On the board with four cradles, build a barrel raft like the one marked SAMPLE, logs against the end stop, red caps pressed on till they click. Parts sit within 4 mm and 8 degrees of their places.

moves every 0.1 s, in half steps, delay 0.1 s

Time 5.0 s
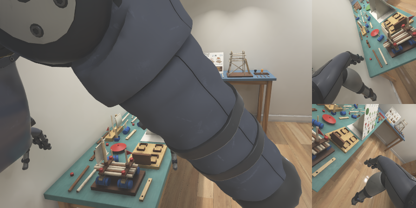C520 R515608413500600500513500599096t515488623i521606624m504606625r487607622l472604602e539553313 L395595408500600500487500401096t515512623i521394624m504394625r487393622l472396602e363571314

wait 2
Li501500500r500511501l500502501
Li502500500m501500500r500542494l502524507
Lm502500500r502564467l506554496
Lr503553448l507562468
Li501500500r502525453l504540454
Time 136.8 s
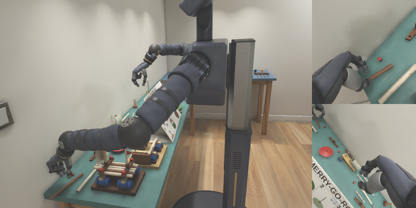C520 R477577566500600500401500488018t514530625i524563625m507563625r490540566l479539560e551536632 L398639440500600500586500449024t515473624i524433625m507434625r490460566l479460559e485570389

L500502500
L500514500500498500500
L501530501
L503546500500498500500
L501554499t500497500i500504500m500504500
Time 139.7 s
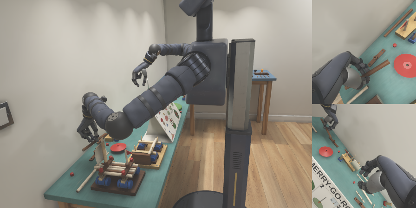C520 R477577566500600500401500488018t514530625i524563625m507563625r490540566l479539560e551536632 L426624488534593486585463463008t515467624i524444625m506444625r490458556l478458551e469575415

L622502519490492474500e504512507
L624502503490492474500e509512495
L623502496490492474500e513516491
L625504492491492473500
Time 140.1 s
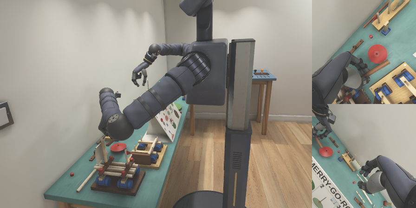C520 R477577565500600500401500488018t514530625i524563625m507563625r490540566l479539560e551536632 L453623491552583481578445472008t515467624i524444625m506444625r490457556l478458551e470578415

L625504492493492474500
L619504492494492476500e516516488
L608506491494492476500e508502488
L571520492495494483500e508504490
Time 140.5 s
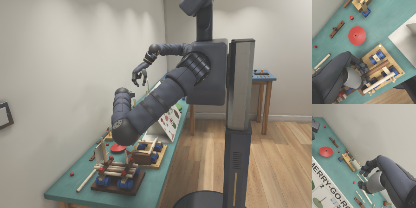C520 R477577566500600500401500488018t514530625i524563625m507563625r490540566l479539560e551536632 L480624490567572481569430480008t515467624i524444625m506444625r490457556l478458551e474581413

L531532496
L510524499
hold
hold
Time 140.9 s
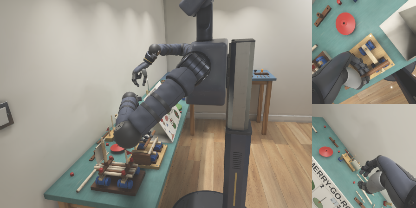C520 R477577566500600500401500488018t514530625i524563625m507563625r490540566l479539560e551536632 L487628489571568481565427482008t515467624i524444625m506444625r490457556l478458551e475583413

hold
L494508503499498499500
L489520502497498500500
L493532501
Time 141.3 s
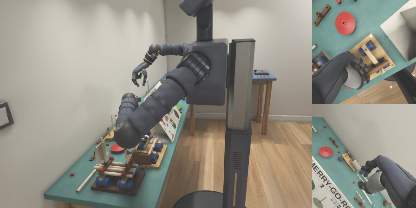C520 R477577566500600500401500488018t514530625i524563625m507563625r490540566l479539560e551536632 L486630489571567481565426483008t515467624i524444625m506444625r490457556l478458551e475584413

L500538500
L504528499
L504516496t500491497i499505498m500504498
Lt500497499i500502499m500501499
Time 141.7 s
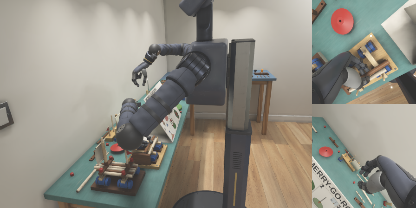C520 R477577566500600500401500488018t514530625i524563625m507563625r490540566l479539560e551536632 L486636489571567481565426483008t515467624i524444625m507444625r490457556l478458551e477585413

L501502499500498500500t500501500i500499500m500499500
Lt500502500i500497500m500498500
Lt500503500i500496500m500497500
Lt500503500i500496500m500496500
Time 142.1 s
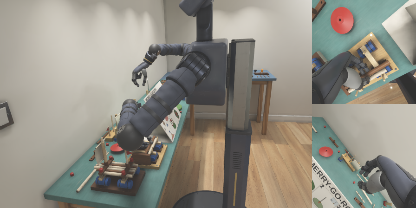C520 R477577566500600500401500488018t514530625i524563625m507563625r490540566l479539560e551536632 L486637489572567482565426484012t515469624i524442625m507442625r490457556l478458551e477586413

Lt500501500i500495500m500495500r500501502l500501501
Lt500499500r500504503l501503503
Lr500501505l501502505
Lr500501504
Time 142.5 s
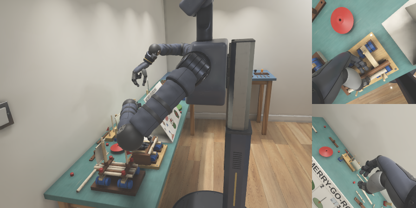C520 R477577566500600500401500488018t514530625i524563625m507563625r490540566l479539560e551536632 L487637489572567482565426484018t515470624i524437625m507437625r490460559l479461554e477586413

Lr500498505l500500502
Lr500501505l500500502
hold
R500496500 L497496500r500501503l500500502
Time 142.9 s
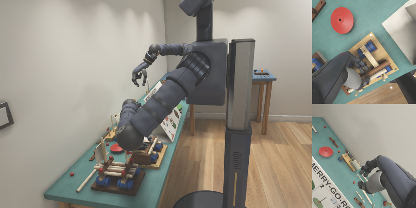C520 R477577566500600500401500488018t514530625i524563625m507563625r490540566l479539560e551536632 L487637489572567482565426484018t515470624i524437625m507437625r490460565l478461557e477586413

R500478500 L483480502l500500502
R501458499 L467460503
R500454500 L465430488501496504500l501500502
R500462500 L472406469501490507500
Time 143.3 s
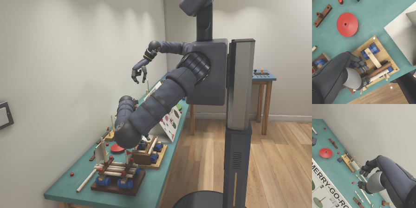C520 R477570566500600500401500488018t514530625i524563625m507563625r490540566l479539560e550534632 L481628488571568483567427485018t515470624i524437625m507437625r490460566l478461559e474582412

R500476497 L477392456502488509500e484428452
L480386451502488509500e486414445
L477386448501488510500e493408444
Re503492500 L472392445501486510500e506416446
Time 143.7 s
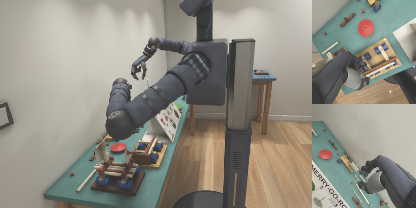C520 R477567565500600500401500488018t514530625i524563625m507563625r490540566l479539560e550532632 L476603478566574490574433490018t515470624i524437625m507437625r490460566l479461560e472564401

L461406439501484513500e521432443
L444428435502482517500e533448444
L416460449500480521500e521466467
L392486470499478523500
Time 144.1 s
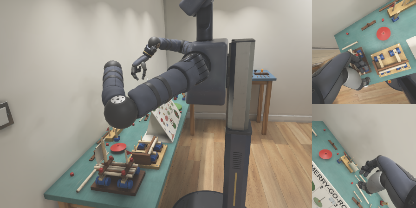C520 R477567565500600500401500488018t514530625i524563625m507563625r490540566l479539560e550531632 L462588465556583500583444500018t515470624i524437625m507437625r490460566l479461560e477552390

L384498488497480524500
L390500497497482524500
L416500500498486518500
L443500500498490513500
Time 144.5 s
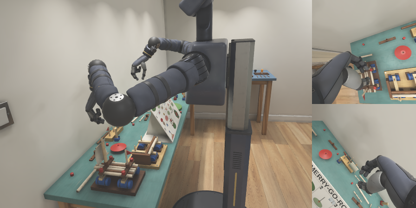C520 R476567565500600500401500488018t514530625i524563625m507563625r490540566l479539560e550531632 L439587464543590506589457513018t515470624i524437625m507437625r490460566l479461560e474552393

L472502501500494508500
hold
hold
L500500500
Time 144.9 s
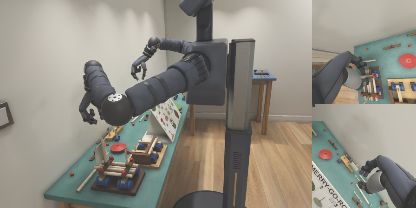C520 R477567565500600500401500488018t514530625i524563625m507563625r490540566l479539560e550531632 L435588464539592507590460515018t515470624i524437625m507437625r490460566l479461560e474553394

B500500499
B500500494
B500500486
B500500475
R501500504 B500500465
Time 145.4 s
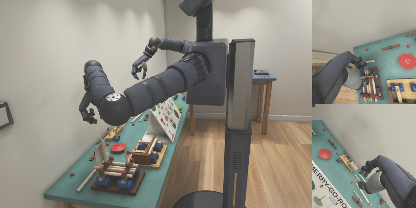C520 R479567568500600500400500491018t514530625i524563625m507563625r490540566l479539560e556531632 L434588468539592506591460513018t515470624i524437625m507437625r490460566l479461560e470553398

L501500504 B499500456
R503500503 B499500448
B500500441
L501498501 B500500435
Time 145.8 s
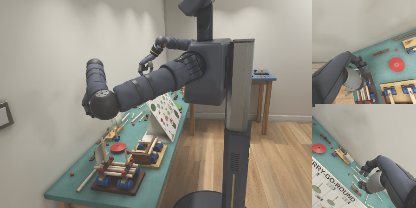C520 R491567581500600500400500505018t514530625i524563625m507563625r490540566l479539560e578531633 L432588488540592500592460500018t515470624i524437625m507437625r490460566l479461560e456553415

B499500429
R501500501 B499500425
B500500423
B500500421
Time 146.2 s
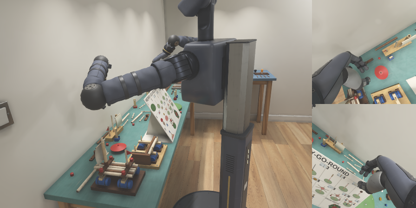C520 R512567596500600500404500527018t514530625i524563625m507563625r490540566l479539560e610531628 L435588519539592491589460479018t515470624i524437625m507437625r490460566l479461560e441553443

B499500421
L500500500 B499500423
B499500426
B499500429
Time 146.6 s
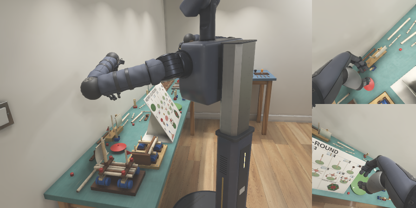C520 R539567607500600500413500549018t514530625i524563625m507563625r490540566l479539560e641531614 L445588550536592482582460459018t515470624i524437625m507437625r490460566l479461560e433553475

B500500434
B500500441
B500500449
L499500499 B499500458
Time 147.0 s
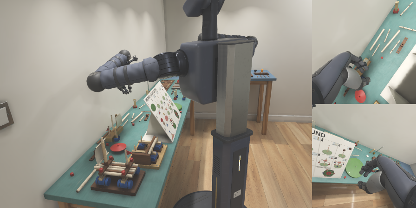C520 R562567611500600500424500565018t514530625i524563625m507563625r490540566l479539560e662531599 L459588574531592475572460444018t515470624i524437625m507437625r490460566l479461560e433553501

L497500497 B499500466
R497500497 B500500476
B500500486
R496500501 L497500500
